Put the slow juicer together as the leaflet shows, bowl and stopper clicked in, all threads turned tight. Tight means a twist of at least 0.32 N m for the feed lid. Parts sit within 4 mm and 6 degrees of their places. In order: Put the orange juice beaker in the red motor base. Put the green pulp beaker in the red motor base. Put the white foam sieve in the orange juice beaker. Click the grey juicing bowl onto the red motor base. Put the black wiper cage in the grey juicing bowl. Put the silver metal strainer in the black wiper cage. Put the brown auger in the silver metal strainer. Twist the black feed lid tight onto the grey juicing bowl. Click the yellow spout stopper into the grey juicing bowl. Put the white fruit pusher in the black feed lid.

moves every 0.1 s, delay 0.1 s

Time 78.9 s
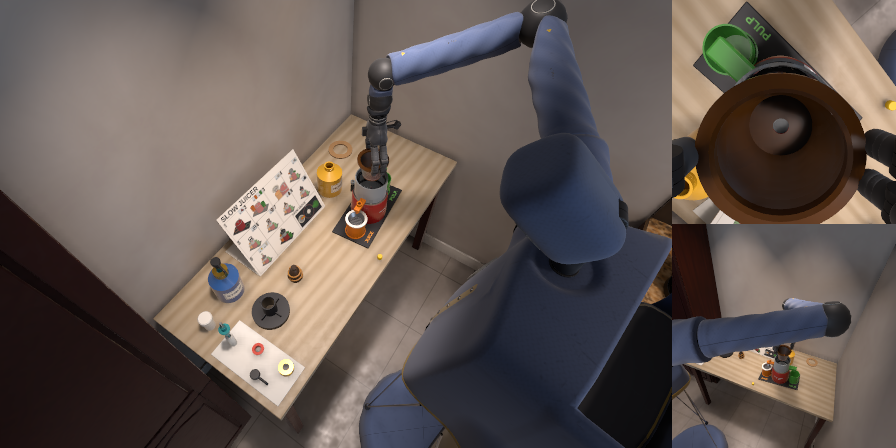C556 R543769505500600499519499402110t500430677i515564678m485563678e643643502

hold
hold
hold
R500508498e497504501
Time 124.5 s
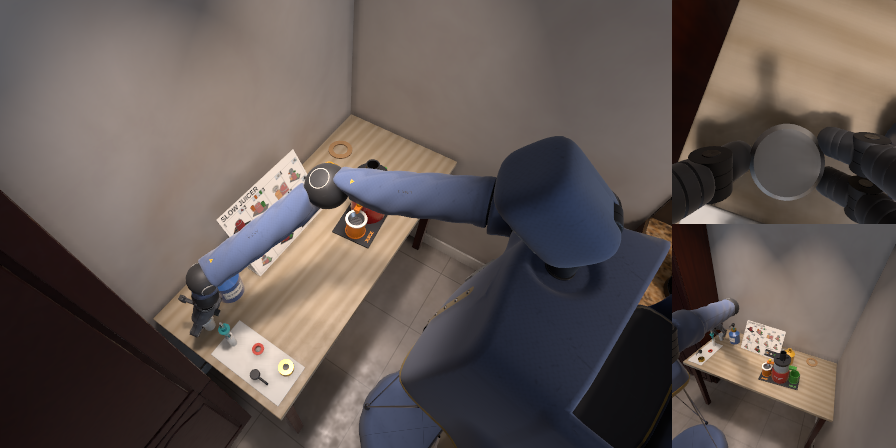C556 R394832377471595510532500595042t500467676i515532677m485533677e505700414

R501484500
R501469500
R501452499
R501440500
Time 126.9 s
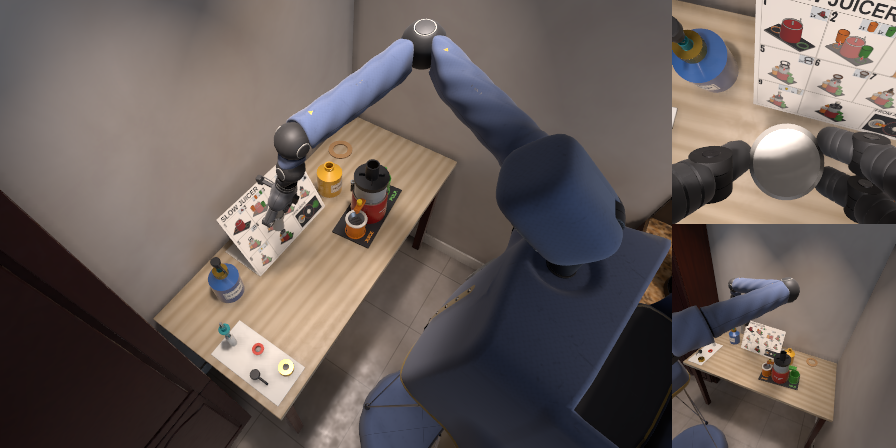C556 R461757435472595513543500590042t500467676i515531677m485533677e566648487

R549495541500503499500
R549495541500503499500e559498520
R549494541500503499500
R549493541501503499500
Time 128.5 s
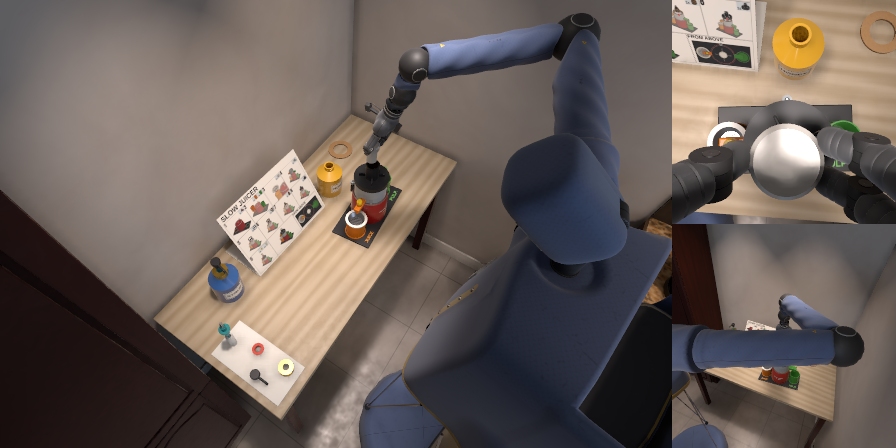C556 R542750504475595517555500583042t500467676i515531677m485533677e667652499

R503509500
hold
R500498498501500500500
hold
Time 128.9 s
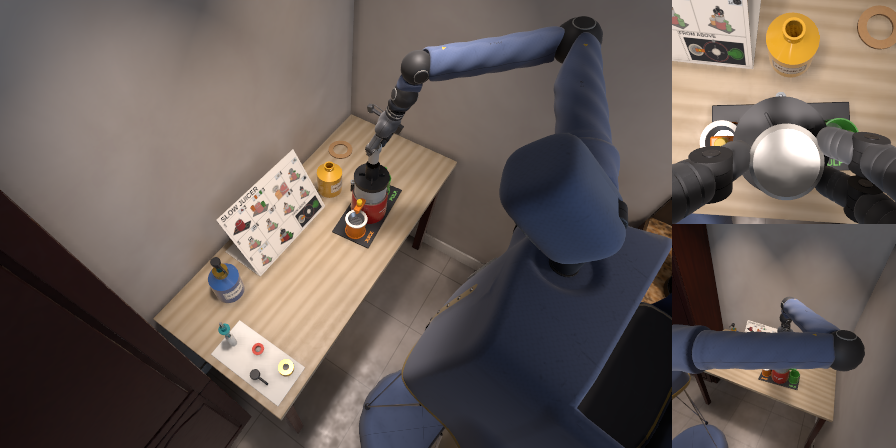C556 R543754505475595517556500583042t500467676i515531677m485533677e670653499

hold
hold
hold
R499498498
R498498497
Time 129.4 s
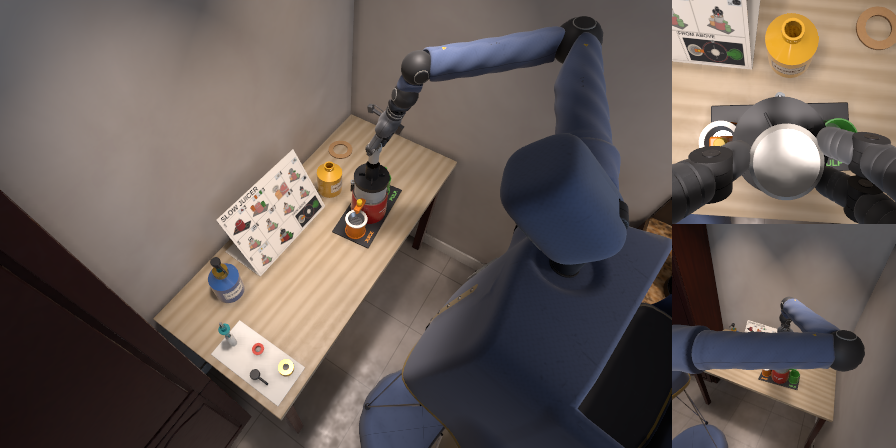C556 R543754505475595517556500583042t500467676i515531677m485533677e670653499

hold
hold
hold
R500506497499500499500
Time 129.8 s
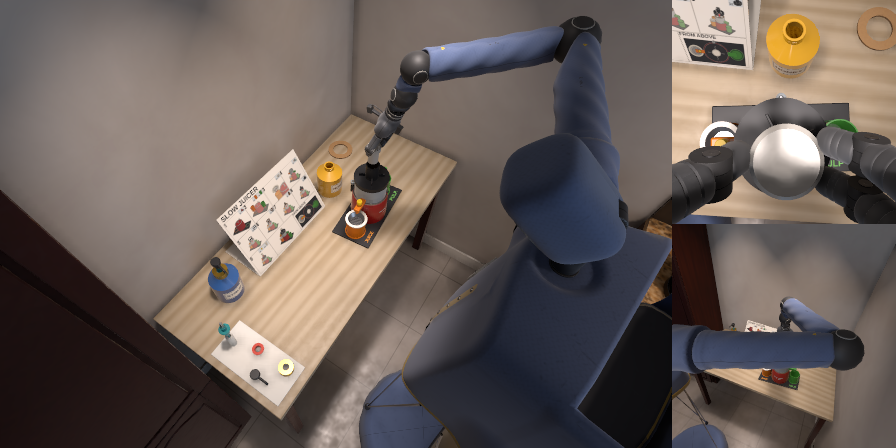C556 R543754505475595517556500583042t500467676i515531677m485533677e669653499

R500515497498500498500
R500521498
R500522498
R500522498
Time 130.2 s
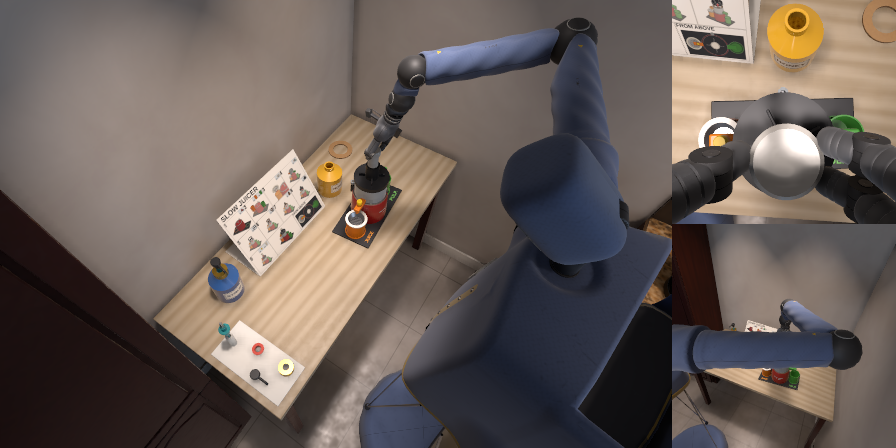C556 R543760505477596515556500583042t500467676i515531677m485533677e667655500

R501522498e497509501
R501521498e497508501
R500518498e498509501
R500511498e501507500
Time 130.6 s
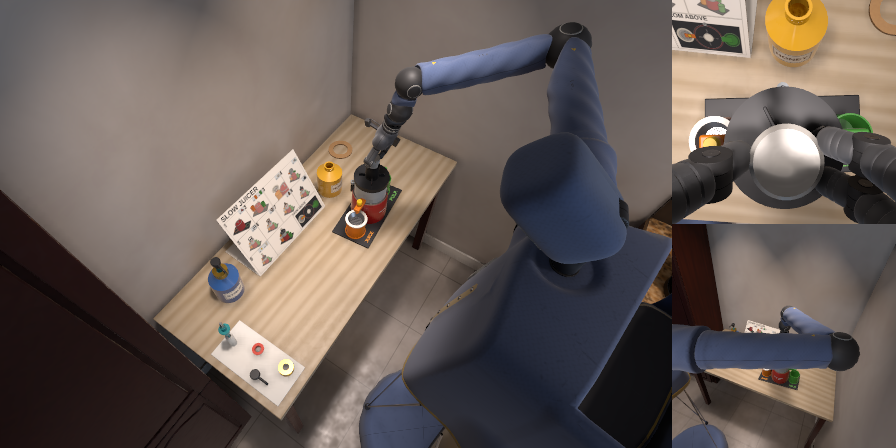C556 R543768505477596515556500583042t500467676i515531677m485533677e666659500

R500503499
Rt500511497i500493499
hold
Rt500508498i500494499m500493499
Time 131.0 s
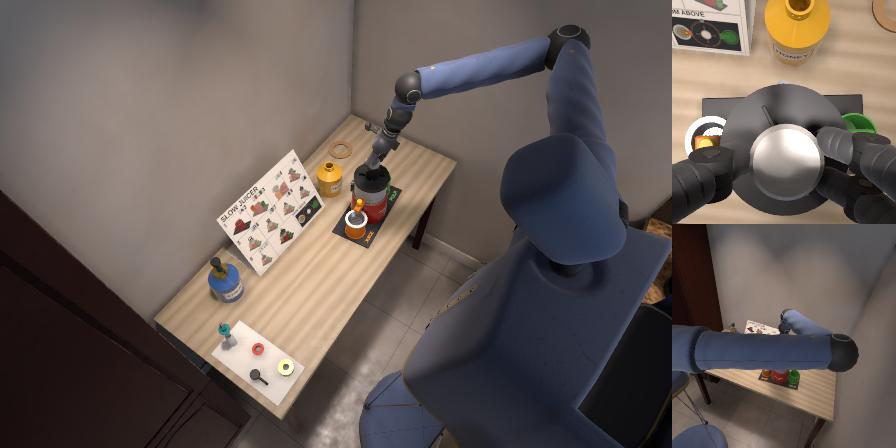C556 R543773505476596515556500583042t500467676i515532677m485532677e666660500

Rt500503500i500498500m500498500
Rt500499500i500501500m500501500
Rt500498500i500502500m500502500
R500499498t500497500i500503500m500503500
Rt500496500i500504500m500504500
Rm500502500
Rt500497500m500502500
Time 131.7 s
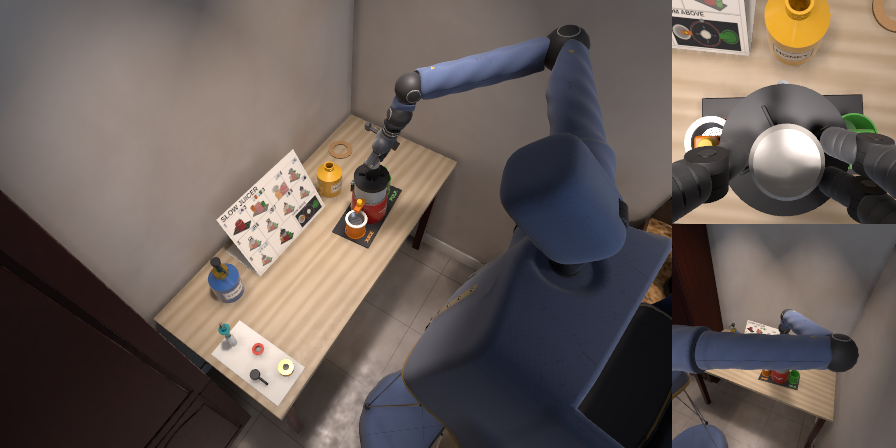C556 R543773505476596515556500583049t500464676i515535678m485536678e666660500

Ri500502500
hold
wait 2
R500486498t500491500i500509500m500509500
R500474497t500487500i500513500m500513500
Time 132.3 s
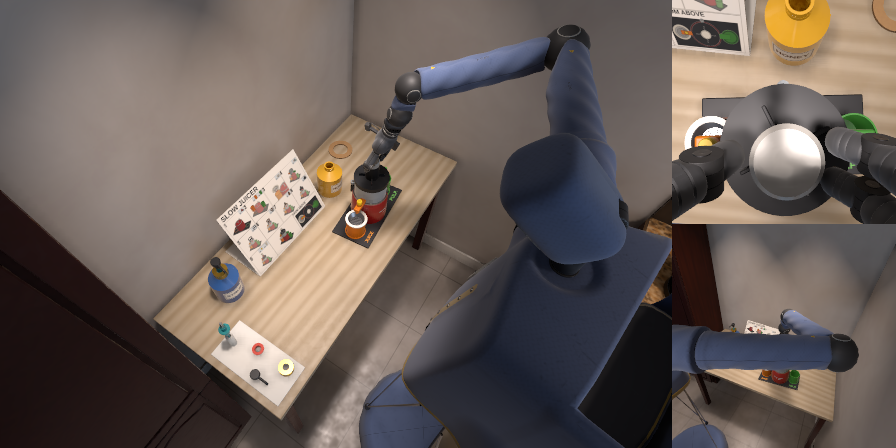C556 R543773505476596515556500583054t500461676i515538678m485538678e666660500

R502467490
R505468482
R508469473
R510473466e509490497
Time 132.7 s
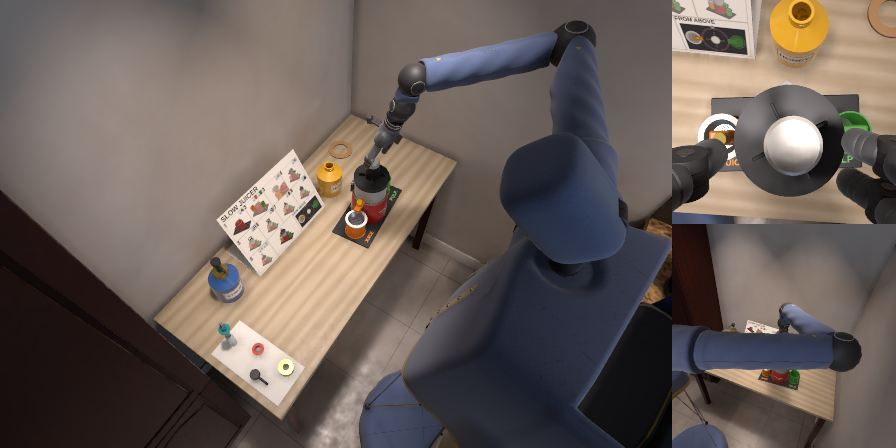C556 R544763502476596515556500583078t500449676i515549678m485549678e669656500

R510478467e505489497
R508483474e505494498
R504491485e504499499
R501496494
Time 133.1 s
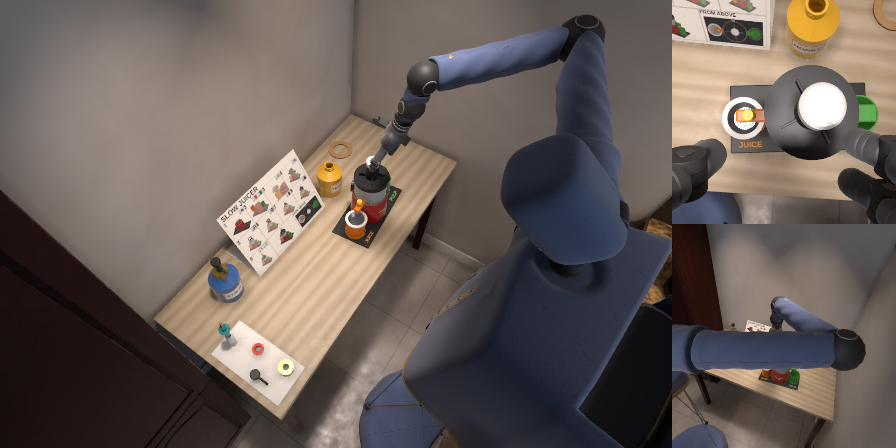C556 R548752489476596516556500583080t500448676i515550678m485550678e671652499

hold
hold
R500499498
hold
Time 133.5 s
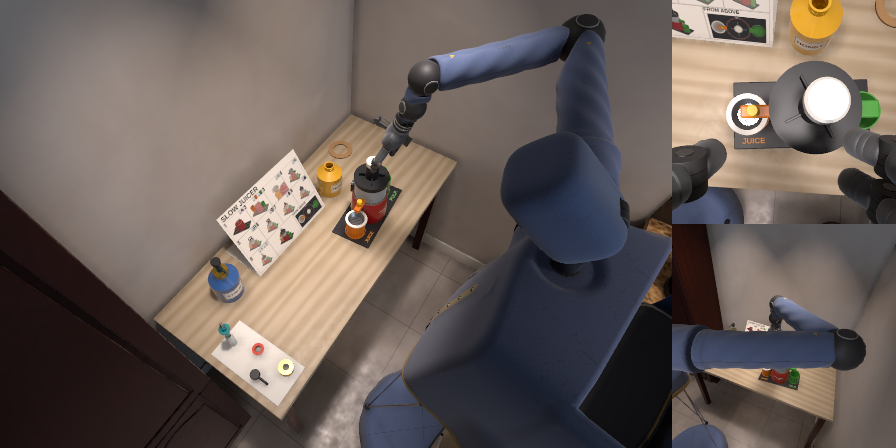C556 R548751488476596515556500583080t500448676i515550678m485550678e671652499

hold
hold
hold
hold
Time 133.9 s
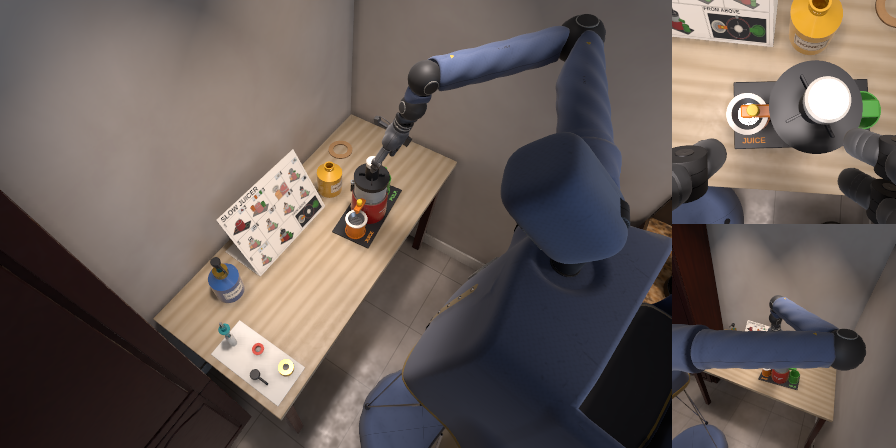C556 R548752488476596515556500583080t500448676i515550678m485550678e671652499

hold
hold
hold
hold
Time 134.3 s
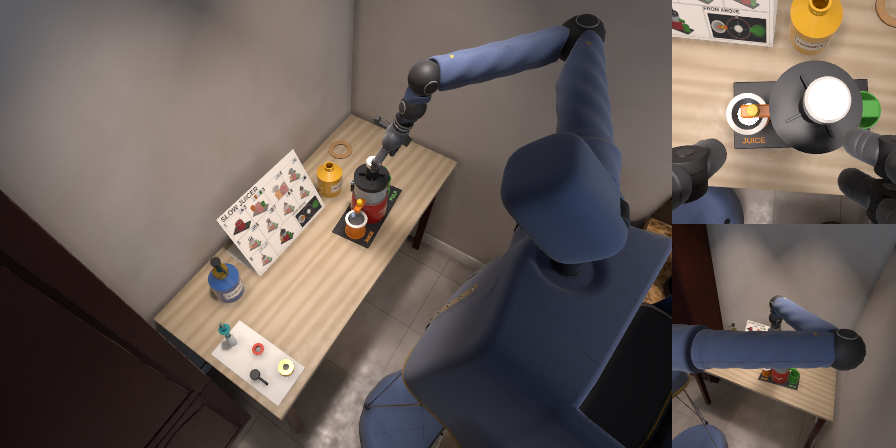C556 R548752488476596515556500583080t500448676i515550678m485550678e671652499

done
